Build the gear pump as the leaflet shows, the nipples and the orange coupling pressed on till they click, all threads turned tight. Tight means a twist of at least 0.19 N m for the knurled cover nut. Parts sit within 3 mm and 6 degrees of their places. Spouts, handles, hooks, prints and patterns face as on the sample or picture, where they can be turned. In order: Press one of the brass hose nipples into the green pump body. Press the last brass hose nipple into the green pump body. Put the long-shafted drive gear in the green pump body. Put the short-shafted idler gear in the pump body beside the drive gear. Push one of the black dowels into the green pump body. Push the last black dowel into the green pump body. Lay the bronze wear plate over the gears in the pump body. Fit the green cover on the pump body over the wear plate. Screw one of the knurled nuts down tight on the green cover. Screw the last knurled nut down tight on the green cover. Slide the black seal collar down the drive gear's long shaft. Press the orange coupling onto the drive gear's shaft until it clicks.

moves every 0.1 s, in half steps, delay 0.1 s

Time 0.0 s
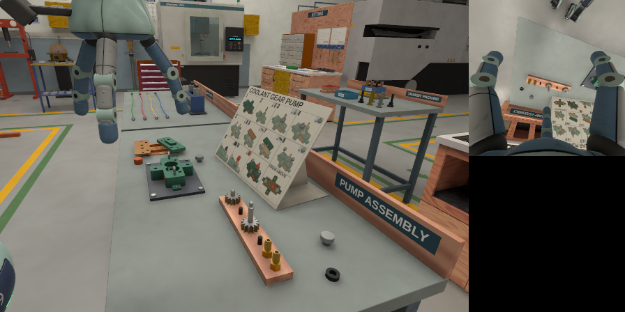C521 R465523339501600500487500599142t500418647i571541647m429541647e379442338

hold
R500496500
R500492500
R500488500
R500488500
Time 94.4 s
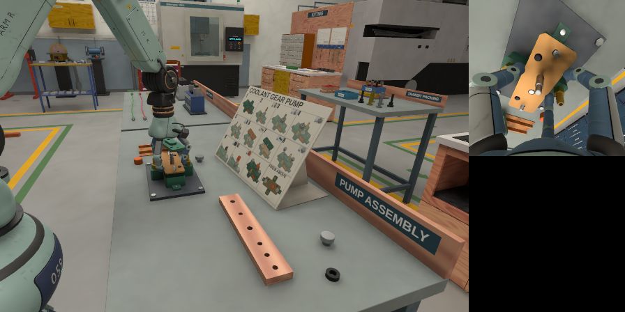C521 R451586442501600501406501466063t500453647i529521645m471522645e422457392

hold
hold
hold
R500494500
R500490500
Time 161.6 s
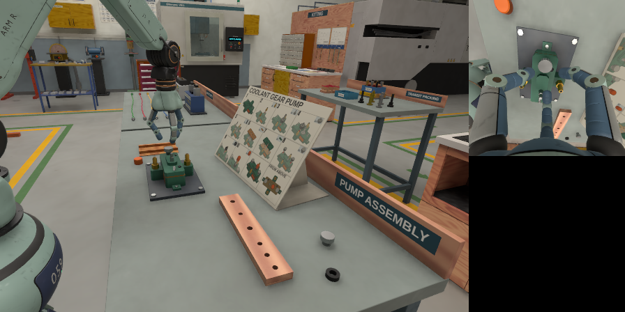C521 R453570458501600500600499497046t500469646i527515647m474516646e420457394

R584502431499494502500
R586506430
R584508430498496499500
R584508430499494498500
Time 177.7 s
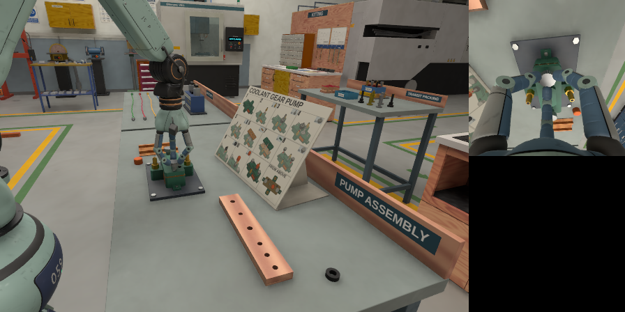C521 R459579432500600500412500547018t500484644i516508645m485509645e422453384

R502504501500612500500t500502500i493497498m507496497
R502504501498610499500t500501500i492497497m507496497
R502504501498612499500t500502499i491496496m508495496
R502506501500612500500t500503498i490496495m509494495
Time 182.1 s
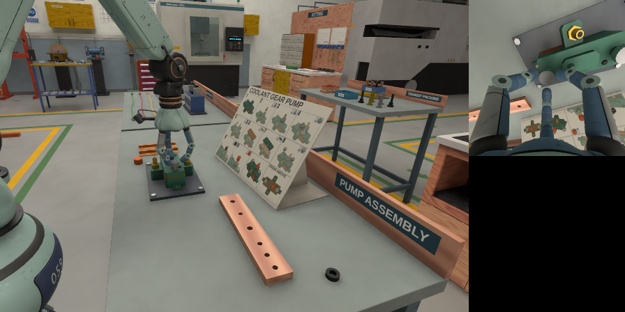C521 R459578432500600501538500593033t500475647i521512646m478512646e421453383

R500500500500390500500
R500500500500390500500
R500500500500388500500
R500500500500390500500
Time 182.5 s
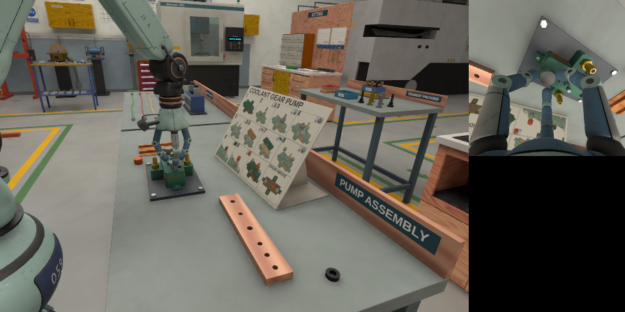C521 R459578432500600500457500590033t500475647i521512646m478512646e421453384

R500500500500390500500
R500500500500390500500
R500500500500390500500
R500500500502392501500
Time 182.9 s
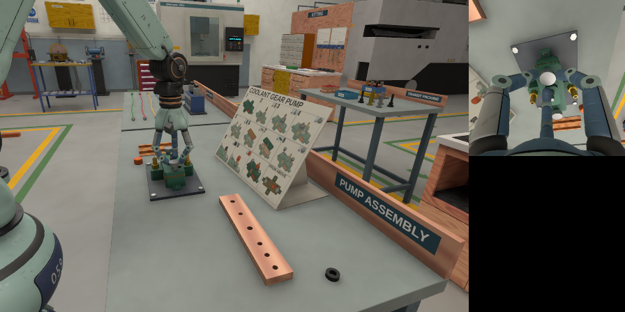C521 R459578432500600500404500529033t500475647i521512646m478512646e421453384

R500502500502390501500
R500504500500388500500
R500508500500398500500
R500506500500436500500
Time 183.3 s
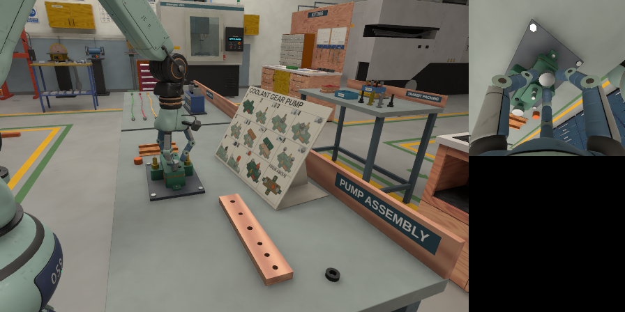C521 R459579432500600500414500449033t500475647i521512646m478512646e422453384

hold
hold
R500500500500500500500
hold
Rt500506500i496498500m504498500
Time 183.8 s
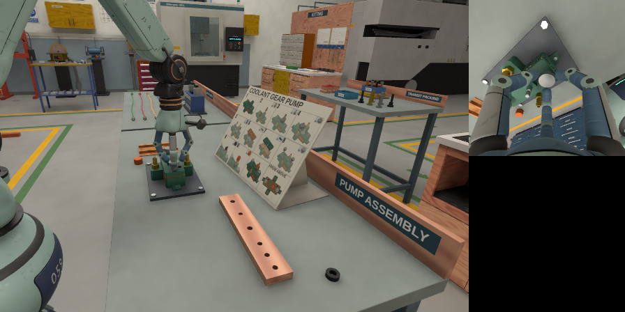C521 R459579432500600500425500434033t500475647i521512646m478512646e422454384

R500500500500504500500
R500500500500516500500m504498500
R500500500500556500500t500501500i496498500m499500500
R500500500500598500500i496498500
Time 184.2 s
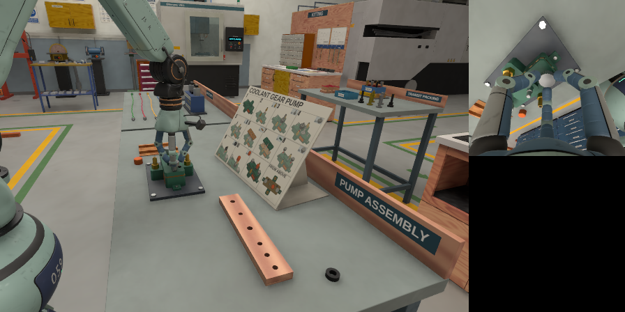C521 R459579432500600500414500449027t500480647i518511647m481512647e422454384

R501502498500616500500t500506497i495497497m506495497
R500502500500620500500t500511495i489494494m513492494
R499500502500620500500t500515493i484492491m518490491
R499500502498618499500t500512495i485493493m515491493
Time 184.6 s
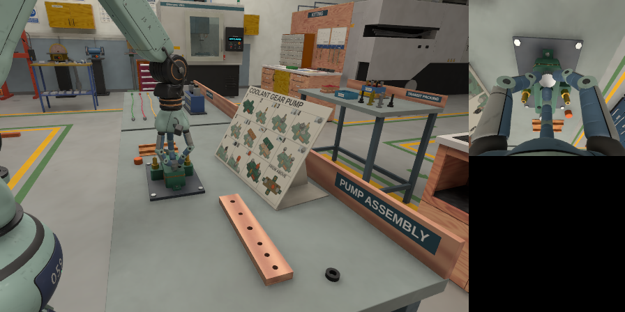C521 R459579432500600501403500523023t500482646i518509646m482511646e422453384

R500502500498620499500t500506498i490497496m507495497
R502504501500620500500i493498498m506497498
R502506501500620500500t500503499i492497497m507496497
R502506501500618500500i491497496m508495496
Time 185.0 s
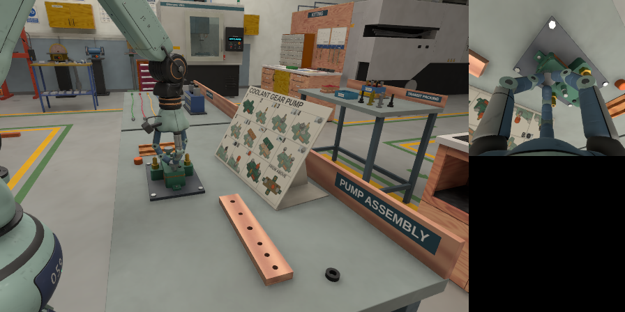C521 R459579432500600501457500590016t500487644i516507645m485509645e422453384

R502506501500620500500t500504498i489496495m509495496
R502506501500620500500t500505497i488496494m509494495
R502506501500618500500t500506497i487496494m510493494
R502506501500620500500t500507496i486495493m511493493
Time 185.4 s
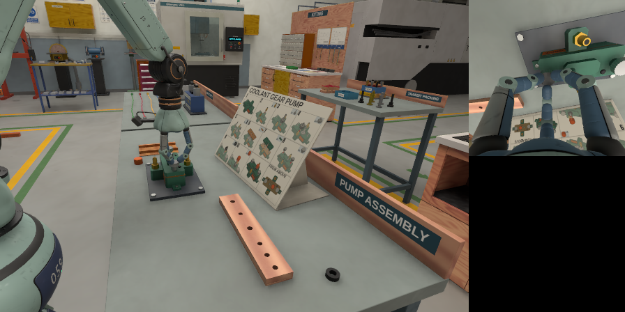C521 R458579432500600501554500584016t500486644i517506645m486508645e422453384

R502506501500620500500
R502506501500620500500
R502506501498618499500
R502506499498618499500
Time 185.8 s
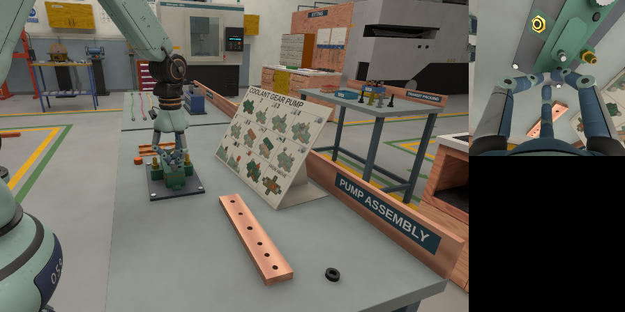C521 R458579432500600500599500510016t500486644i516506645m485508645e422453384

R502506499500618500500
R502506499500622500500
R502506499498620499500
R502506501498618499500
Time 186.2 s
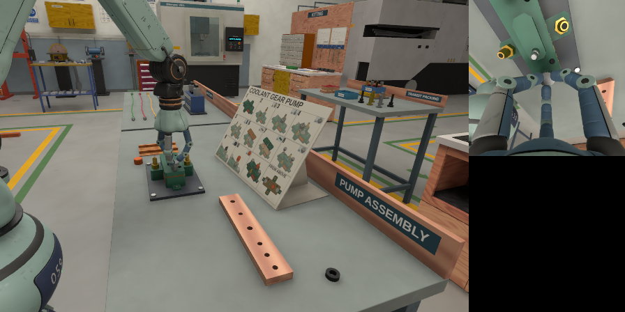C521 R459579432500600500570501429016t500485644i516506645m485507645e422453384

R502504499498620499500
R502504499498622499500
R502504499499618498500
R502504499499612498500
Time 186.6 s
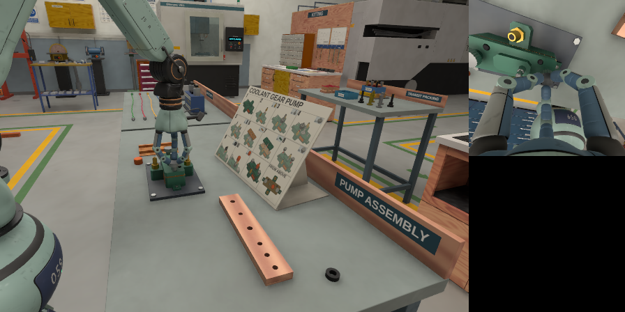C521 R459579432500600500489500401016t500486644i515506645m484507645e422453384

R502504499500570500500
R502504499500526500500
hold
hold
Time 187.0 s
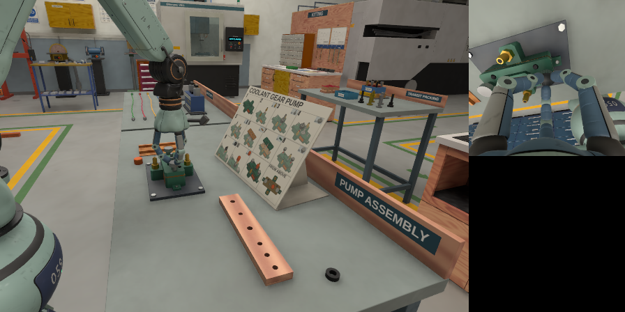C521 R459579432500600501458501409016t500486644i515507645m484507645e422453384

R502498499500494500500t500508497m513494494
R502492499500482500500t500504499i491497496m509497496
R502492499500442500500t500496501i500502500m501501500
R500494500500402500500t500490502i506505502m496505501
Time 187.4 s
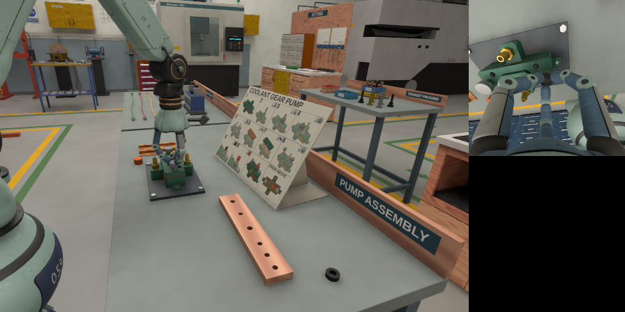C521 R459578432500600501476501403016t500486645i514507645m483507645e421453384

R500496500500384500500t500489502i508505502m495506501
R500500500500382500500i507504502
R500500500500380500500t500497501m497502501
R500500500500380500500
